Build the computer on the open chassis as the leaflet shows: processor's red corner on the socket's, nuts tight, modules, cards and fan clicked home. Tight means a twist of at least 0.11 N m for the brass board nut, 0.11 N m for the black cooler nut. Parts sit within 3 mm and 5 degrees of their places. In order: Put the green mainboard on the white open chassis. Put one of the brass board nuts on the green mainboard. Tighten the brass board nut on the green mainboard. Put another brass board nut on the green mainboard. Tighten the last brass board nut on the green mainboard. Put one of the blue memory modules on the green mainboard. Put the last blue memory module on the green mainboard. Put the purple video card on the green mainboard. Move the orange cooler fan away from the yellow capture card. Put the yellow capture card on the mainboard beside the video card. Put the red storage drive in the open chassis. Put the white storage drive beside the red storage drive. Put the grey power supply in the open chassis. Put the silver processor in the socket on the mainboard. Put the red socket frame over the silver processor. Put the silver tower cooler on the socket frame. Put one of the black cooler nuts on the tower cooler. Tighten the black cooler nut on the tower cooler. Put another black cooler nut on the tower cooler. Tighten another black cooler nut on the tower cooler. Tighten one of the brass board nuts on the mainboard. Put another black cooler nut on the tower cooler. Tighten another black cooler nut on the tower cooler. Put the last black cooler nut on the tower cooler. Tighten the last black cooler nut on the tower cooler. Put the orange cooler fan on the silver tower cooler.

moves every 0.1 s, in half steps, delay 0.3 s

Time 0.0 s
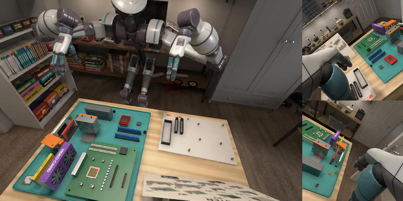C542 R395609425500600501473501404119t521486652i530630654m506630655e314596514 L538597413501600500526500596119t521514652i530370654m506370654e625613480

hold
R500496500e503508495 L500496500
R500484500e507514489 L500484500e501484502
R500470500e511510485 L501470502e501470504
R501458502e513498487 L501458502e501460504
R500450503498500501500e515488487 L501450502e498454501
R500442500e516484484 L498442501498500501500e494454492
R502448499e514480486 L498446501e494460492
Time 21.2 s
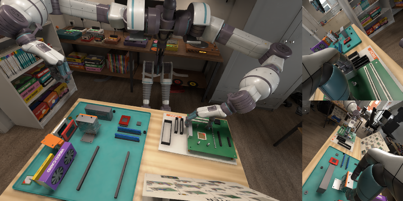C542 R406600382500600500595500469015t521533653i523582654m508554593e357545496 L580657370491600496599509491099t522502654i534383655m509381655e687581443

L498502501
L498506501
L500508500497502500500
L501508502
L501508502
L500508500t501460499i500516502m498520499
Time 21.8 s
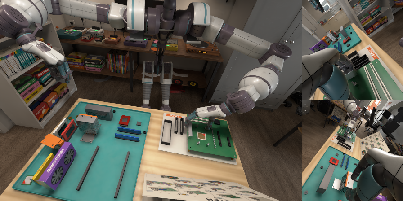C542 R406600382500600500595500469015t521533653i523582654m508554593e357545496 L580658370492600495599508490099t522502654i534383655m509381655e687582443

L500508500
L500508500
L498508501
L498506501
L500504500
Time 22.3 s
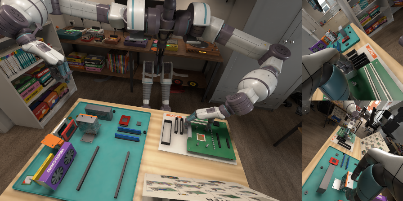C542 R406600382500600500595500469015t521533653i523582654m508554593e357545496 L580661370491599495599508490100t522502654i534383655m508381655e686583443

hold
hold
L500502500t500472501i500511501m500514500
Lt500492501i500503500m500504500
Lt500501500i500499500m500499500
hold
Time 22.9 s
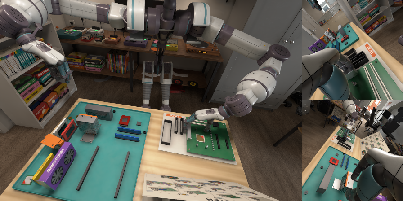C542 R406600382500600500595500469015t521533653i523582654m508554593e357545496 L580663370491599495599508490100t522502654i534383655m508381655e686584443

Lm500499500
L500500500t500500501i500499500m500499500
Lt500502500i500498501m500497500
Lt500506499i500496500m500492500
Lt500507499i500495500m500493500
Li500494499
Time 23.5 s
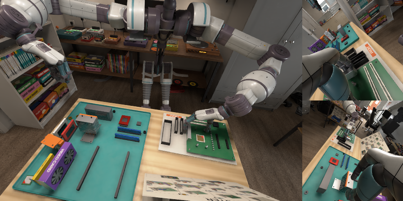C542 R406600382500600500595500469015t521533653i523582654m508554593e357545496 L580663370492599494599508490105t522505654i534380655m509379655e686584443

hold
hold
Lt499500500
hold
hold
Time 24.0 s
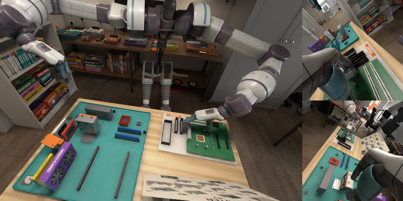C542 R406600382500600500595500469015t521533653i523582654m508554593e357545496 L580663370492599494599508490119t522512652i534373655m509372655e686584443

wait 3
R486508499502504499500 L500482500
R470520499500510497500 L500458500
R466548500499512498500 L500428500e509468505
R469574500500510500500 L498408501e509462505
R477594501500506500500 L500396500e509462505
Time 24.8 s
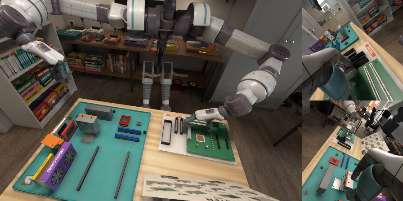C542 R405601382500600500595500468015t521533653i523582654m508554593e358545496 L580662370492599494599508490119t521512652i534373655m509372655e686584443

R486606499500504500500 L499392498e508462504
R492612499500504500500 L499392498e506464501
R496610498 L499388498e504462499
R498612501 L500390500e503464497
R501608502 L500388500e500466497
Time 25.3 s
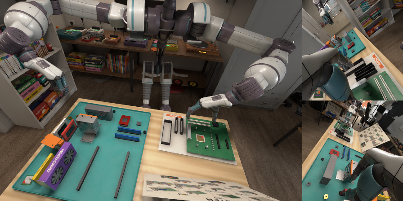C542 R399621382502600501592499461015t522533653i523582654m508554593e358544496 L580638370492599493599508490119t521512652i534373655m509372655e689574445

R501596502 L503390503503498500500e502466499
R500580500 L508392506503496500500e504464505
R501560502 L518398519503492500500e511470519
R500532500 L530398530503486500500e516464538
R500516503 L544418547504480499500
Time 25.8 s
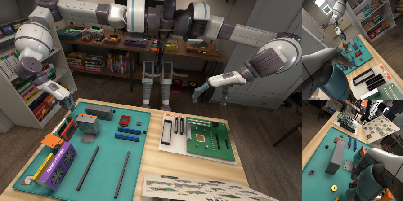C542 R398650382502600501591499459015t522533653i523582654m508554593e357552490 L580607370492599493599508490119t521512652i534373655m509372655e690564445

R500500500 L556428558504474499500
L566456570504468499500
L573472575504466499500
L577488579506464498500
L577496579506464498500
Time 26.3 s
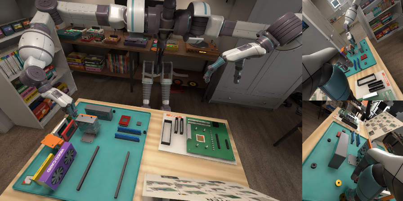C542 R398660383502600501591499459015t522533653i523582654m508554593e357555488 L591581382493600495599507509119t521512652i534373655m509371655e697556465

L575500578504464499500
L575500578504464499500e503512646
L575500581506464498500e492518643
L577500579505464496500
L575500578505462496500
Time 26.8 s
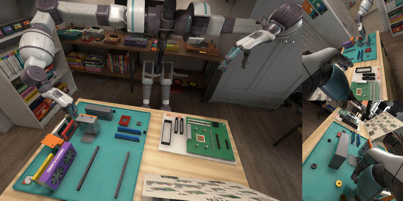C542 R398659382501600500591499459015t522533653i523582654m508554593e357555488 L612579403496600496590505542119t521512652i534373655m509371655e702557504

L574500576505464496500
L565498568503468497500
L554500559503474497500e462514592
L541500539503482497500e473514561
L526500522502488499500e481506534
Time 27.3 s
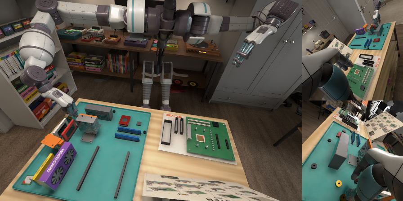C542 R398659383501600500591499459015t522533653i523582654m508554593e357555488 L630579423498600498573502568119t521512652i534373655m509371655e696561536

L512500508502494499500e493504516
L503500503
hold
hold
R508510509
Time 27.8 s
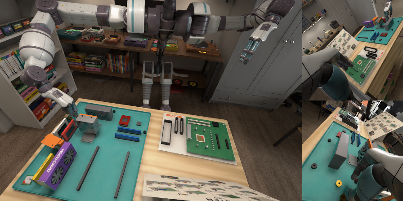C542 R398659382501600500591499459015t522533653i523582654m508554593e357555488 L640579433500600499561501579119t521512652i534373655m509371655e689564552

R514524520
R517536527
R519542526
R513538515
R505528506
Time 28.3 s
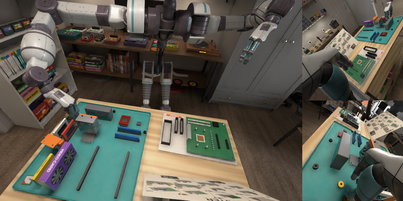C542 R400662384501600501591499459015t522533653i523582654m508554593e357555488 L640579433500600500561500579119t521512652i534373655m509371655e689564552

R500514503
hold
R500500500
hold
Rt500502500
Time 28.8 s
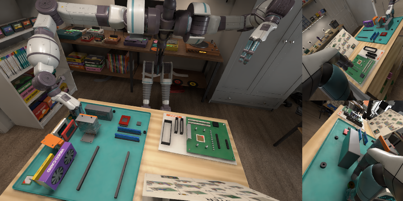C542 R402670388501600501591499459015t522533653i523582654m508554593e357556488 L640579433500600500561500579119t521512652i534373655m509371655e689564552

Rt500506500i500497500
hold
Rt500505500i500496500
Rt500505500i501496500
Rt500504500
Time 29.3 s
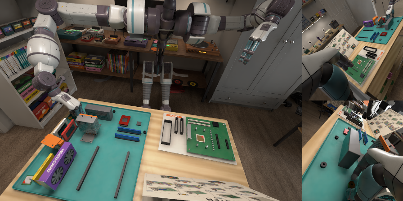C542 R402670388501600501591499459011t522536653i523581655m508554593e357556488 L640579433500600500561500579119t521512652i534373655m509371655e689564552

Rt500505500i501496501
Rt500500499i500499500
Rt500503499i500497499m500500499
Rt500505498i500496498m500500496
hold
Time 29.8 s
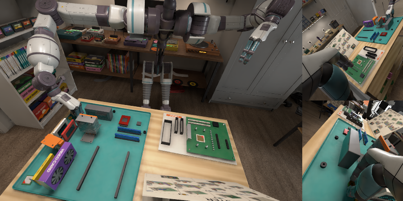C542 R402670388501600500591499459005t522541654i524577655m508554593e357556488 L640579433500600500561500579119t521512652i534373655m509371655e689564552

Rt500506499m500500496
R500498500m500500496
R500488500i501496499m500500496
R500476500m500500496
R500474500
